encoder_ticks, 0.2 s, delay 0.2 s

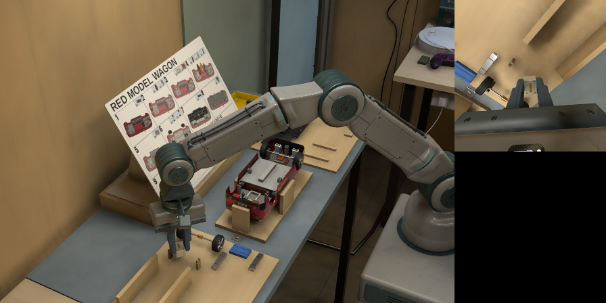R joints -38 43 7 70 -6 68 -93, 529 415 56, 2 0 -100, 67 74 1, 21. Torso joints 369. Camera -48 1219 983, 40 -72 -57, -88 -48 -2
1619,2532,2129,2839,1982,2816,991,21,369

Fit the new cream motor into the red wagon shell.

1643,2414,2108,2939,2010,2835,1086,0,369
